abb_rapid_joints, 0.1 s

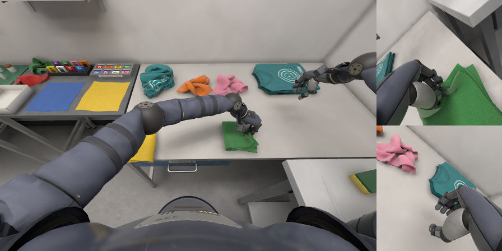R joints 75 76 -76 86 79 -52 12, 581 -490 1002, 0 0 -100, 100 1 0, 31, tips 15 24 124, 21 70 125, 4 70 125, -12 71 122, -28 73 109. L joints 68 -16 -93 52 93 -42 -32, 464 -284 863, -1 -9 -100, 1 100 -9, 0, tips 19 -45 122, 22 -60 126, 4 -53 124, -13 -51 121, -28 -52 110. Torso joints 727. Base. Head 0 56. Camera 122 -1 1427, 56 0 -83, 0 -100 0
T_ROB_R: MoveAbsJ [74.8,75.7,-76.2,86.3,79.0,-52.4,12.4], vmax, fine, tool0;
T_ROB_R: g_MoveTo 31.0;
T_ROB_R: Set_thumb [15.3,24.0,124.4];
T_ROB_R: Set_index [20.7,70.0,125.2];
T_ROB_R: Set_middle [4.1,70.0,125.2];
T_ROB_R: Set_ring [-12.2,70.7,121.6];
T_ROB_R: Set_little [-27.9,72.9,109.3];
T_ROB_L: MoveAbsJ [68.2,-15.8,-93.3,51.9,93.1,-41.5,-31.9], vmax, fine, tool0;
T_ROB_L: g_MoveTo 0.0;
T_ROB_L: Set_thumb [18.9,-45.5,121.5];
T_ROB_L: Set_index [22.2,-60.5,126.4];
T_ROB_L: Set_middle [3.7,-53.0,123.5];
T_ROB_L: Set_ring [-12.6,-50.8,121.5];
T_ROB_L: Set_little [-28.0,-52.0,109.5];
Set_torso [727.4];
Set_base [0.0,0.0,0.0];
Set_head [-0.1,55.9];

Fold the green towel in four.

T_ROB_R: MoveAbsJ [74.8,75.7,-76.2,86.2,79.0,-52.4,12.3], vmax, fine, tool0;
T_ROB_R: Set_thumb [15.1,24.0,124.4];
T_ROB_R: Set_index [20.7,70.3,125.2];
T_ROB_R: Set_middle [4.0,70.0,125.2];
T_ROB_R: Set_ring [-12.2,70.6,121.7];
T_ROB_R: Set_little [-27.9,72.7,109.3];
T_ROB_L: MoveAbsJ [68.0,-16.0,-93.4,51.5,93.0,-41.2,-32.2], vmax, fine, tool0;
T_ROB_L: Set_thumb [21.4,-78.2,100.7];
T_ROB_L: Set_index [19.1,-32.5,113.4];
T_ROB_L: Set_middle [4.7,-44.0,119.5];
T_ROB_L: Set_ring [-12.6,-50.7,121.5];
T_ROB_L: Set_little [-27.9,-52.0,109.5];
